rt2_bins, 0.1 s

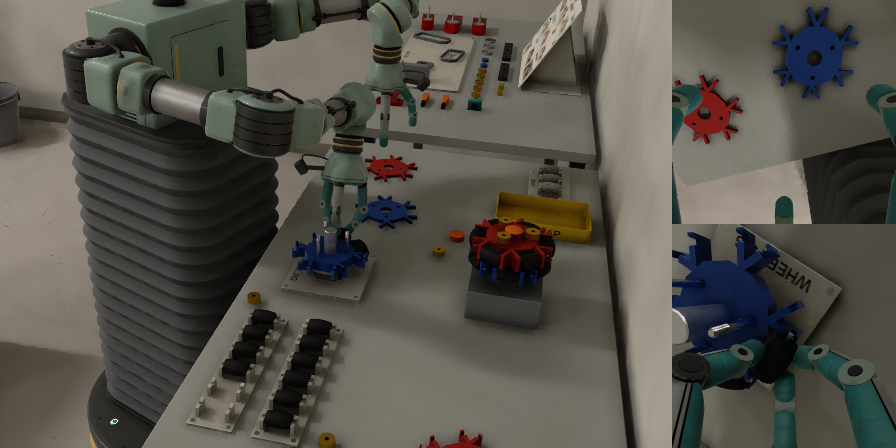R 429 21 889, 12 -32 -94, -33 88 -34, 22, tips 0 -26 147, 13 8 148, -13 8 148. L 361 284 999, 0 -1 -100, 55 -84 1, 139, tips 0 78 147, 67 -39 146, -67 -39 147. Base. Camera 1157 -1076 1651, -48 72 -50, 82 57 2

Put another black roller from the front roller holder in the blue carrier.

0 128 128 128 128 128 128 242 128 128 128 128 128 128 128 128 128 128 128 128 128 128 128 6 128 128 128 128 128 128 128 128 128 128 128 128
